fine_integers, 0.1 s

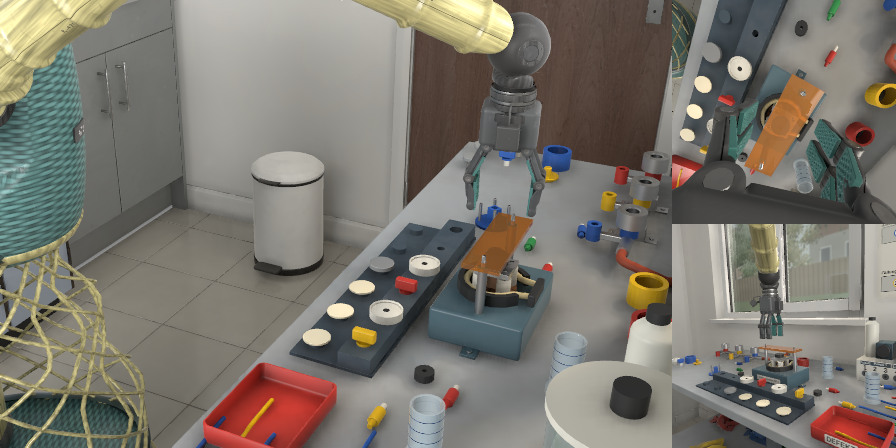R 906 -271 193, 0 1 -100, 97 -23 0, 74. Camera 680 -1482 747, -1 90 -45, 100 2 1
90585,-27095,19277,-24583,-19477,-129,7414

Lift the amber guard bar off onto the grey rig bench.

90168,-29650,18530,-25939,-17755,-54,7417
